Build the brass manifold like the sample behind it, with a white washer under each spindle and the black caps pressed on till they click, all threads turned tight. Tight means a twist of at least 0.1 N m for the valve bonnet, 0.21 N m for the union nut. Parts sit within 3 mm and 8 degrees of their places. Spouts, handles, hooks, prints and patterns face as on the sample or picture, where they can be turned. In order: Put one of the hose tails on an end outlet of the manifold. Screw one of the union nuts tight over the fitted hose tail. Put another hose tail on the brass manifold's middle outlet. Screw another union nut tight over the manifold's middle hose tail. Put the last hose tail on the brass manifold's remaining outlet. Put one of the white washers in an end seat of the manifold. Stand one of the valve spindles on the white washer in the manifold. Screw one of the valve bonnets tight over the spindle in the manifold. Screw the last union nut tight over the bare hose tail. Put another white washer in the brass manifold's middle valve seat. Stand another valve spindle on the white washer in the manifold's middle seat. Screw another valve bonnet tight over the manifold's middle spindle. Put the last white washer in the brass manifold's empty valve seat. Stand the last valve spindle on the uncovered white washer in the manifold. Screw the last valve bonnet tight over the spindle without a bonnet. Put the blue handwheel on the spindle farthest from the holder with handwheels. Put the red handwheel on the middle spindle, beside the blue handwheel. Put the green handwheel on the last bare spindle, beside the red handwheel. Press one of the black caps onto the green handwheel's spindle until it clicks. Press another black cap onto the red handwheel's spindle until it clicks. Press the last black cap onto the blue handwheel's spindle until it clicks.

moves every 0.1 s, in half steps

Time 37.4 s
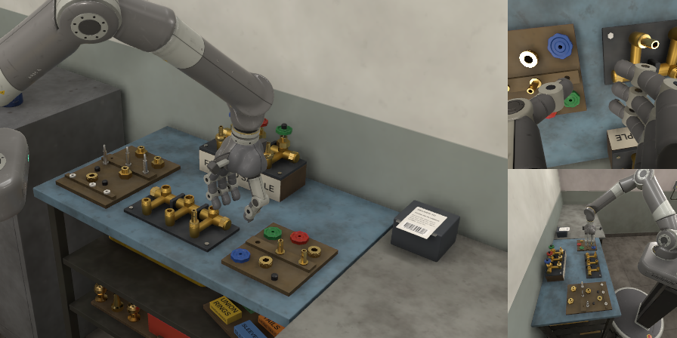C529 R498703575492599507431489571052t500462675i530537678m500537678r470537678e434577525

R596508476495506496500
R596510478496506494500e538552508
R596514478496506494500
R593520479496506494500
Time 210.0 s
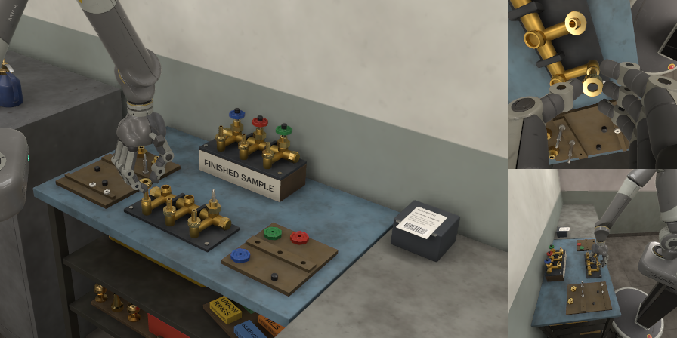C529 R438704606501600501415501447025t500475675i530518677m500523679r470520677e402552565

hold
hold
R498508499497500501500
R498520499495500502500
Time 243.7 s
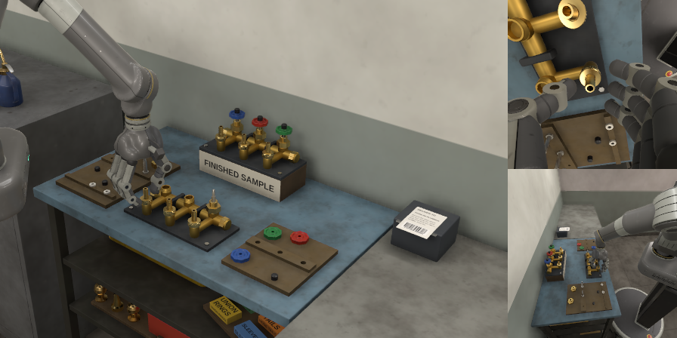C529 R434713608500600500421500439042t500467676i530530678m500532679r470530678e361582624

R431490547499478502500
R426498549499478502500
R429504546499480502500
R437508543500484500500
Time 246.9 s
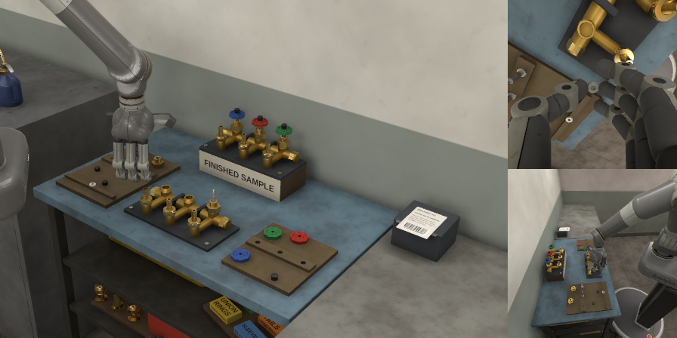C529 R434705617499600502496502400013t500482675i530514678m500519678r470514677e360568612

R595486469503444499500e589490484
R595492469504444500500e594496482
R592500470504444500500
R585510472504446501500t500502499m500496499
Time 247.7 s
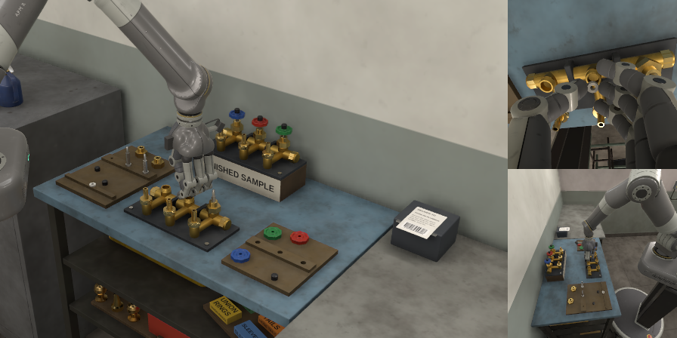C529 R465710607496600504564506423013t500481676i530514678m500518678r470514677e396572606

R504516500500490500500
hold
hold
hold
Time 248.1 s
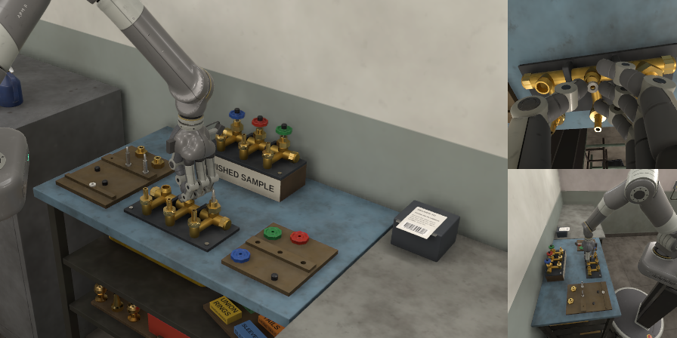C529 R465711607496600504566506425013t500481676i530514678m500518678r470514677e398573606

R497504503489500489500
R493508506481500482500
R493508506485500488500
R499506502
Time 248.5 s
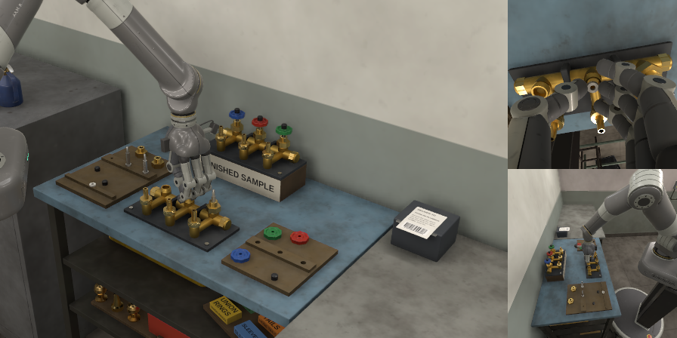C529 R464713608504600495566494425013t500481676i530514678m500518678r470514677e391575612

hold
hold
R497500501
hold
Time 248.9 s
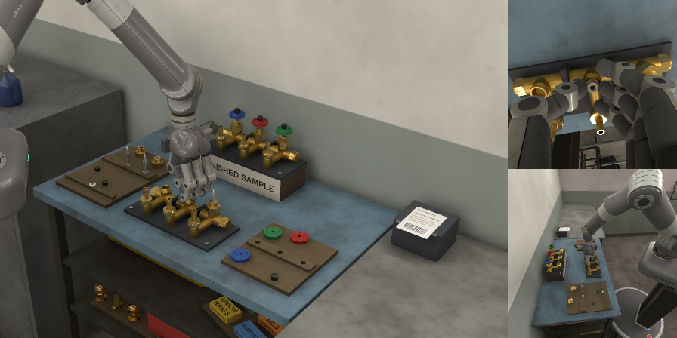C529 R464713608504600495566493425013t500481676i530514678m500518678r470514677e391575612

R501500498501502498500m500497499
R500502500t500501500m500499500
R500504500500502500500t500499500i500501500m500501500r500501500
Rt500498500i500503500m500502500r500503500
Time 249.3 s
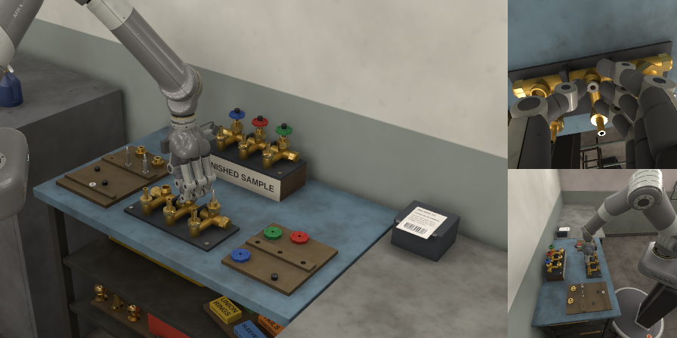C529 R465714608504600495565493424015t500481676i530514678m500519679r470514677e391576612

R502500501500502500500t500496500i500504500m500503500r500504500
R500500500t500495500i500505500m500505500r500505500
R500498500t500487500i500513500m500510500r500512501
R497482503500494500500t500490500m500508500r500511501
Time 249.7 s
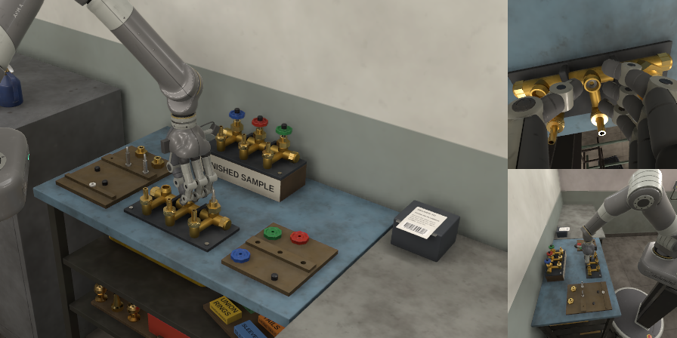C529 R465714608504600495564493423026t500475676i530520678m500524679r470520677e391576612

R489462511498486499500t500493500
R470454536498472499500t500498500r500504500
R451458563499460497500
R442468576497458497500
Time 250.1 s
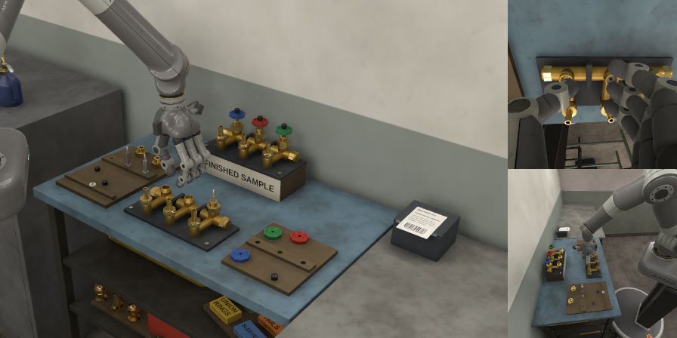C529 R458705616507600495578492438037t500469676i530529678m500529679r470529678e382569609

R436478581497458497500e438484500
R435486583499458497500e444490501
R435490583499458497500e451494499
R436496581499458497500e459496502
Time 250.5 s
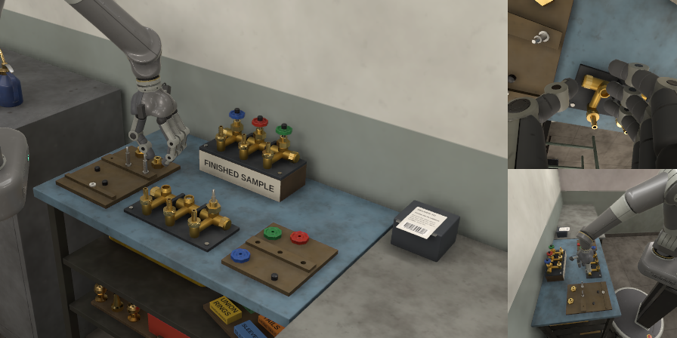C529 R442701637511599496595488471037t500469676i530529678m500529679r470529678e369566609

R439500578501460498500e466500505
R448506566501464498500e475502504
R459510553501468498500
R469516538501472498500
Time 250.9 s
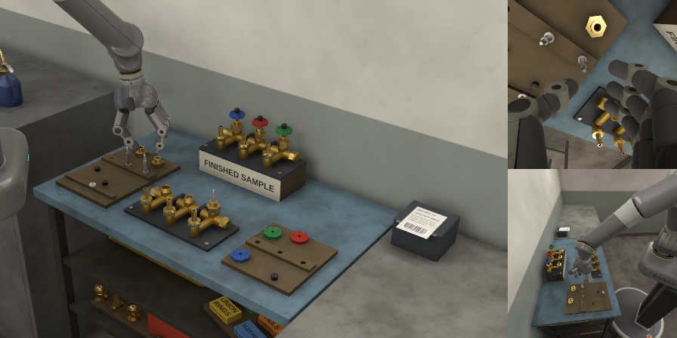C529 R432702649513599499599487495037t500469676i530529678m500529679r470529678e363566610

R481518523500478500500
R492510510500488500500
R499502502
hold
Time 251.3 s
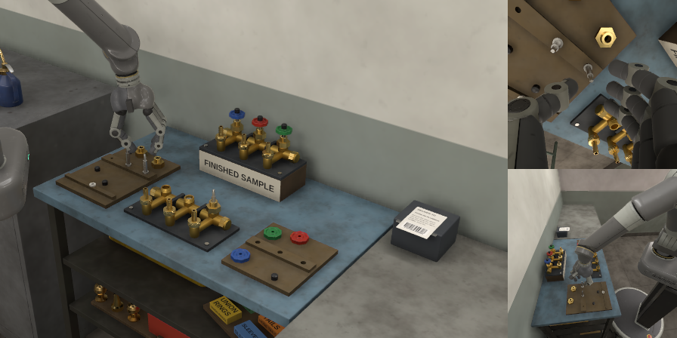C529 R430704653514599500599486506037t500469676i530529678m500529679r470529678e362567611

hold
R500520500t500505500i500496500m500495499r500496500
R501540498t500512500i500488500m500487499r500488500
R501546498t500512500m500487500r500488500
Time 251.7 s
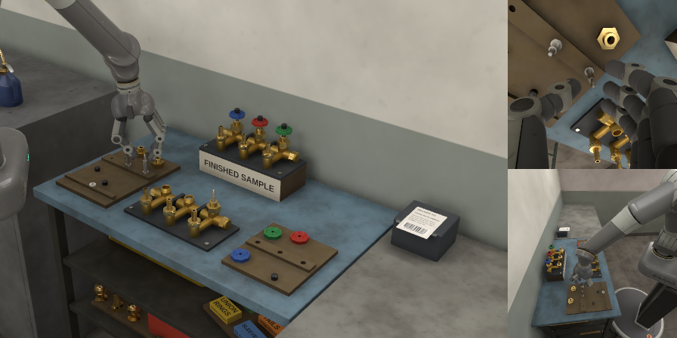C529 R430709653514599500599486505029t500473676i530525678m500525678r470525678e364569613

R500538500t500512500i500488500m500488500r500488500
R500528500t500504499i500499500m500499500r500498500
R500520500t500503500i500497500m500497500r500497500
R500510500t500503499m500498499
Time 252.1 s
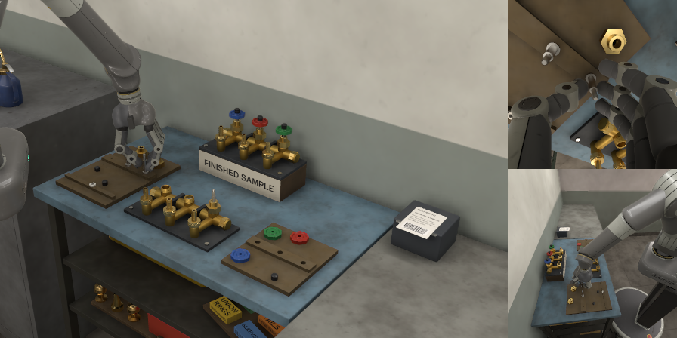C529 R430716653514599500599486505011t500482676i530517678m500516678r470516678e366573616

Rt500506498i500496499m500495499r500496499
Rt500501500i500499500m500499500r500499500
Rt500504498i500498499m500497499r500498499
Rt500507497i500497499m500495498r500497499
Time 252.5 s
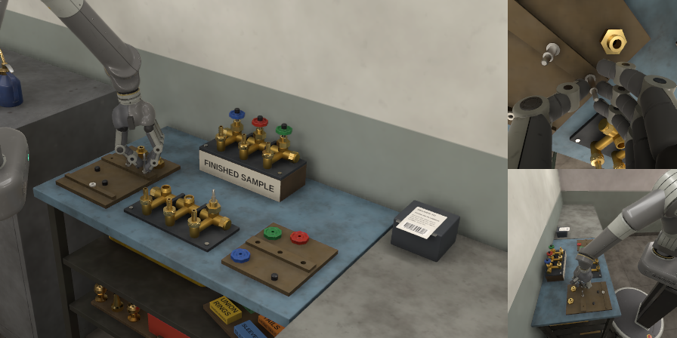C529 R430716653514599501599486505007t500484675i530513678m500515678r470513678e366573616

Rt500509496i500496498m500494497r500496498
Rt500508497m500493498r500496499
hold
R500496500t500506498
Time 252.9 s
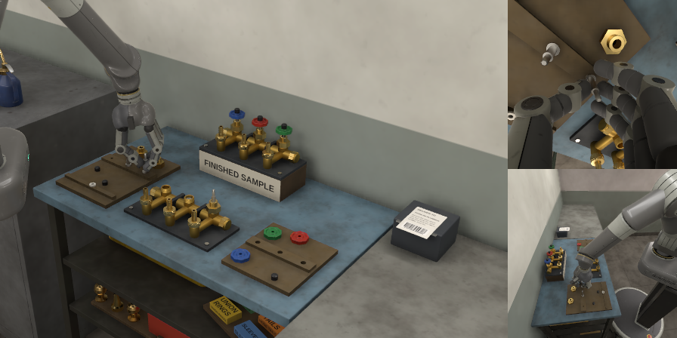C529 R430716653514599501599486505006t500487674i530510676m500516679r470509676e366573616

R501480496500494500500i500499500m500491497
R506460489500486500500
R527450463500468500500i500499500
R546450438500452500500m500490497
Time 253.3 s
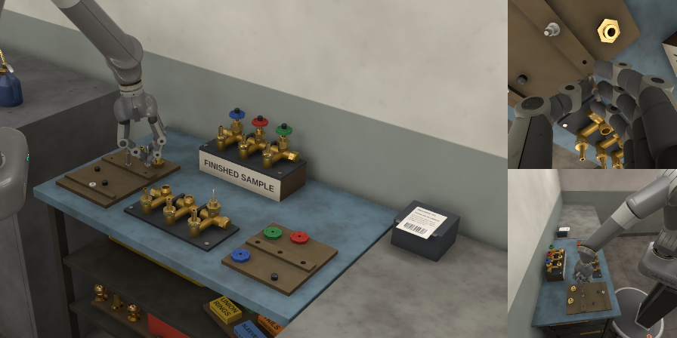C529 R432709649514599502597486519006t500487674i530509676m500516679r470509676e369566610

R559460422500448500500
R563472417501448498500
R560482420500450500500
R558488424500454500500e561480439
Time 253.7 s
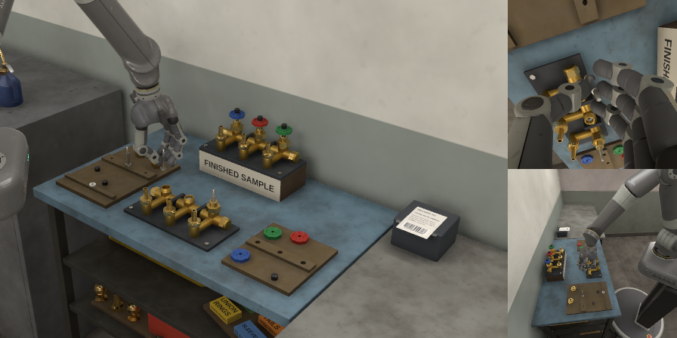C529 R447701629512599509579485559005t500487675i530509676m500515679r470509676e384557593

R557492427500456500500e555488444
R553498428500456500500e556492446
R551502432500458500500e556496448
R546506438502458501500e554502454
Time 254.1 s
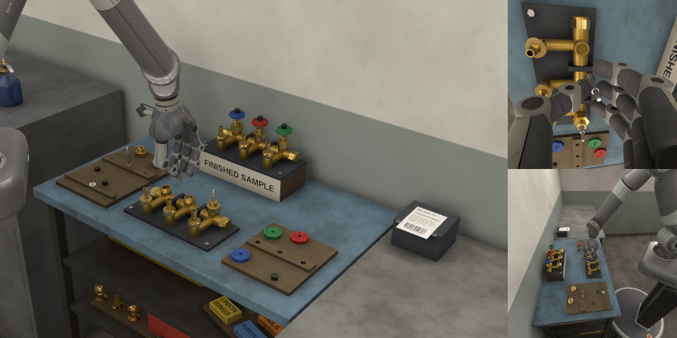C529 R458701616509599512559484579005t500487675i530509676m500515679r470509676e396555581

R540510449503460499500
R528516464501466498500
R517516477500476500500
R508508490500488500500
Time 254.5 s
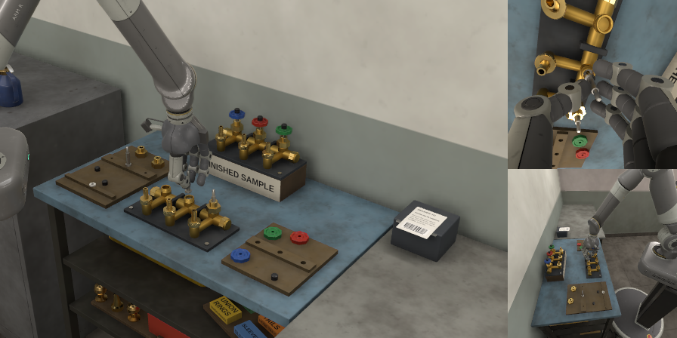C529 R465704607506599516536483592005t500487675i530509676m500515679r470509676e406557574

Rt500506498i500499500m500490496r500499500
R497500501
hold
hold
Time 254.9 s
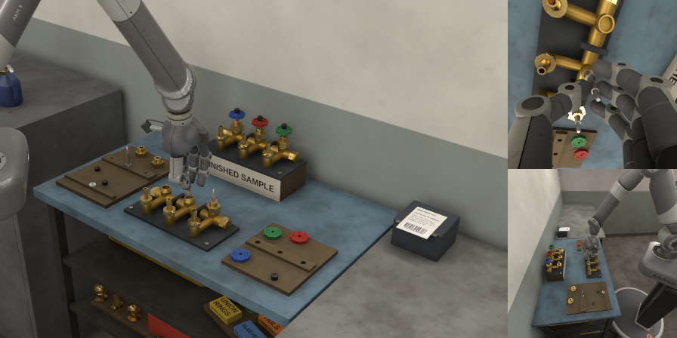C529 R464705607506599516535483592005t500486675i530508676m500515679r470508676e406557574

R500508500503500499500
R498516499506500496500
R499518497
R499516497
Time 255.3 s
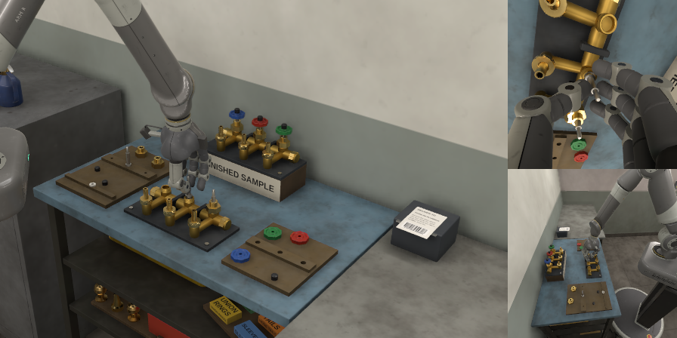C529 R464708607508598518535480592005t500486675i530508676m500515679r470508676e408558572

R500514500m500489496
R500510500
hold
R500500500
hold
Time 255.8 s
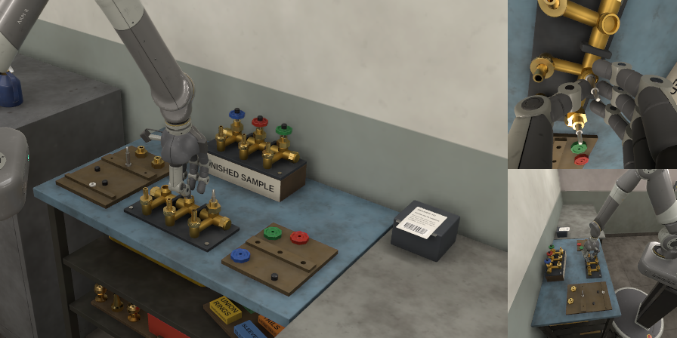C529 R464710607507598518535480592005t500486675i530508676m500515679r470508676e410559573

R500500500
Rt500505499m500492497
R500500500500502500500t500502500m500497499
R500500500t500499500i500501500m500501500r500501500
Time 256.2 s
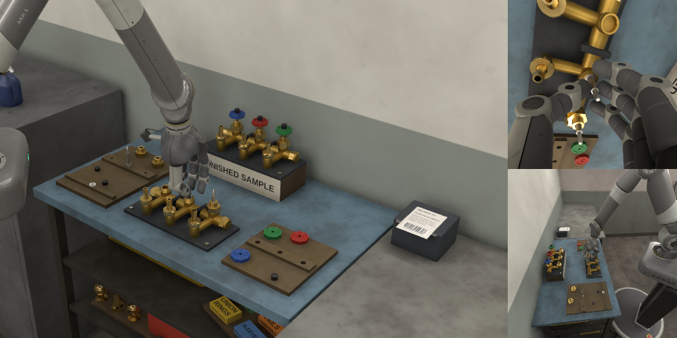C529 R464710607508598518536480591006t500486675i530508676m500516679r470508676e410559573

R500500500500502500500t500498500i500503500m500502500r500503500
Rt500496499i500504500m500503499r500504500
Rt500495499i500505500m500504499r500505500
R500498500t500487500i500514501m500511499r500515501
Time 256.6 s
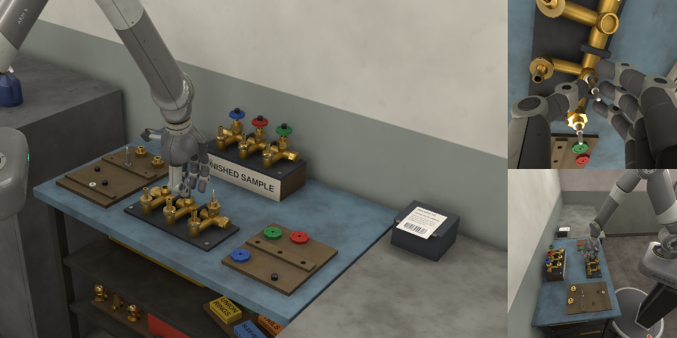C529 R464710607508598518537480591014t500482675i530513676m500519678r470513676e410559573

R496484505499496502500t500480501i500522502m500517500r500521502
R492472516497492501500t500481501i500522502m500516500r500522501
R479472545495486502500m500511500
R468478575492480504500t500493500r500508500
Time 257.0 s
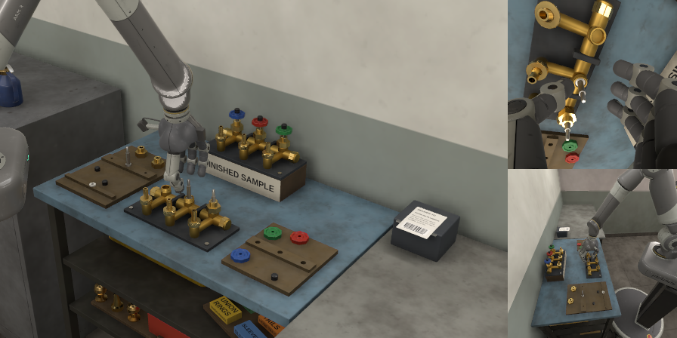C529 R461704614505599516529483594051t500463676i530535678m500536678r470535678e406557575

R461486592491478501500
R459494593491480501500
R457500593493480502500
R456504595493480502500e478522558
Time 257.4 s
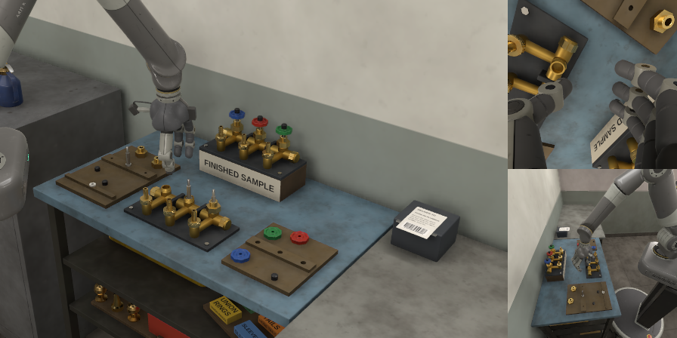C529 R452703635502599510513490599054t500461676i530537678m500538678r470537678e400559586

R455508597493480502500e477526562
R458512595493480502500
R460518590494480500500
R462522584494480500500
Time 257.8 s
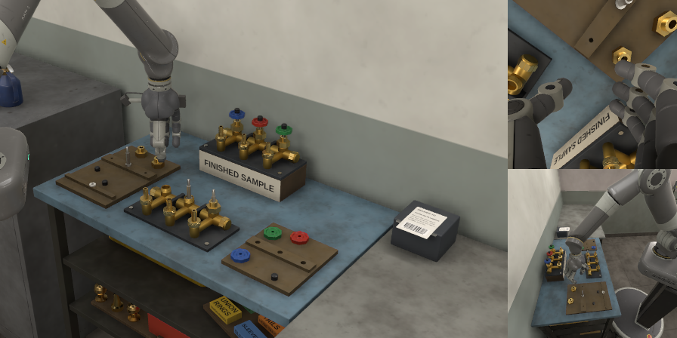C529 R442707655500600504498496600054t500461676i530537678m500538678r470537678e396566600

R467526571494482500500
R475530555496486499500
R485530535498488499500
R491526518498492499500
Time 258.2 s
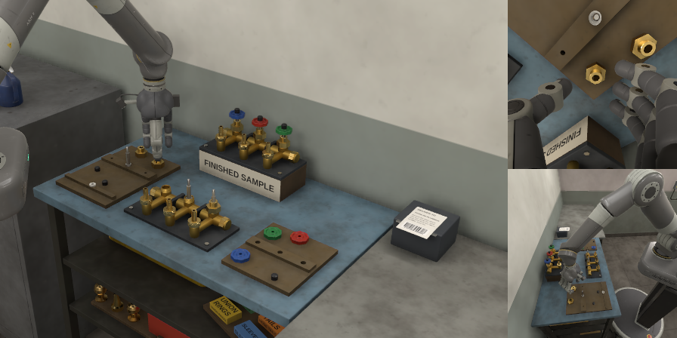C529 R438713666500600500487500599054t500461676i530537678m500538678r470537678e394574609

R495516507500496500500
hold
hold
hold
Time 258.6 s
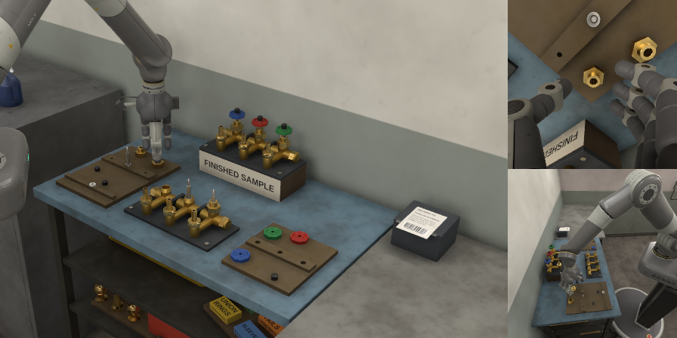C529 R437714666500600500486500599054t500461676i530537678m500538678r470537678e395576611

hold
R502520501500502500500t500508500i500492500m500492500r500492500
R502540501500506500500t500512500i500488500m500488500r500488500
R500540500t500512500i500488500m500488500r500488500
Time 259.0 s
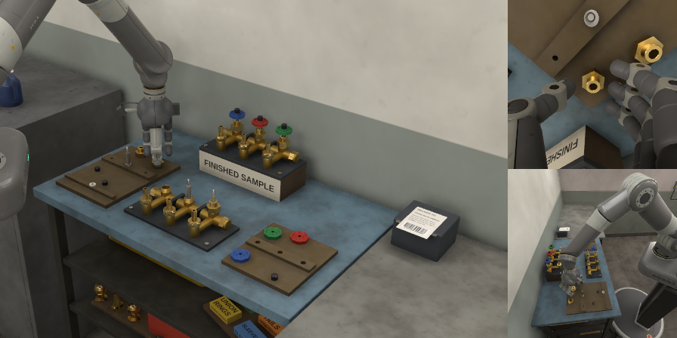C529 R437720667500600500489500599038t500468676i530529678m500529678r470529678e396578612

R498528499t500512500i500489500m500488500r500489500
R501512498t500503499i500499500m500498500r500499500
R501504498t500505498i500498499m500498499r500498499
Rt500508497i500497499m500495498r500498499
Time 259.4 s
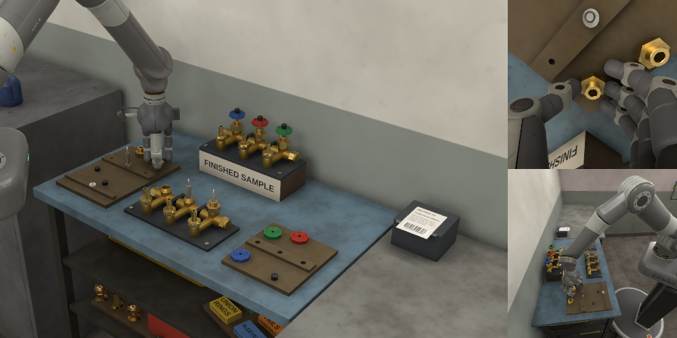C529 R437723667500600500489500599028t500474675i530523678m500526678r470523677e397580614

hold
Rt500508498i500496499m500493498r500496499
Rt500508498m500492498
hold
Ri500499500m500491498
R500498500i500499500r500499500
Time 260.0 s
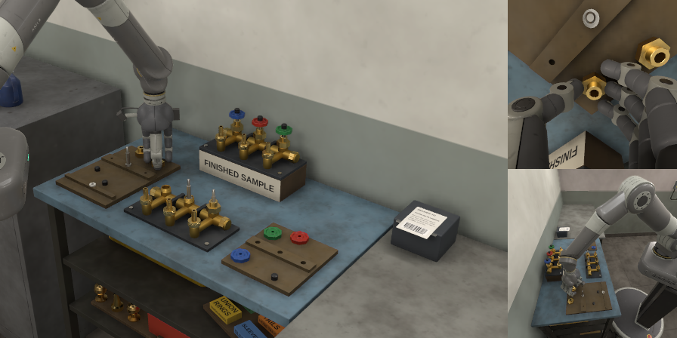C529 R437723667500600500489500599027t500476675i530519677m500526678r470519676e397580614

R501482498500496500500m500490498
R503462493500490500500
R511442476500482500500e495462468
R521430461502474501500e499450451
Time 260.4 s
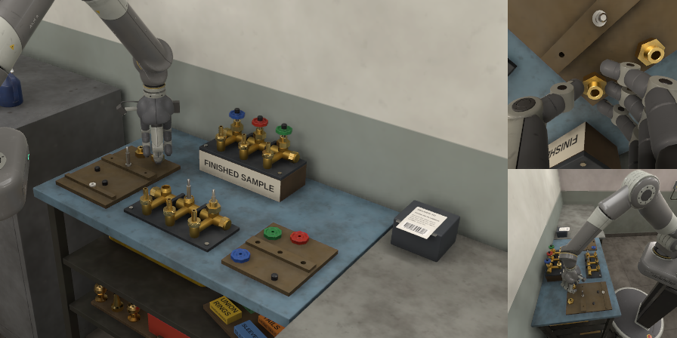C529 R438715664500600500481500598027t500477675i530518677m500527679r470519676e396575609

R528434442502468501500
R533442429502466501500
R536452422501464503500t500507498i500499500m500488497r500499500
R539462418501464503500
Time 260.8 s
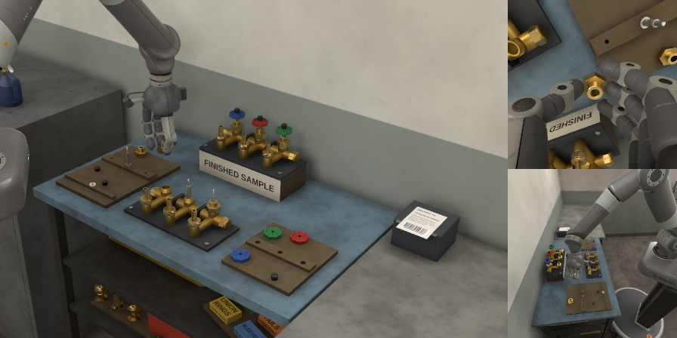C529 R445702650499600502456498590027t500477675i530518677m500527679r470519676e399564594

R540470417501464503500
R540474417501462503500
R540478415501462503500
R541484413501462503500
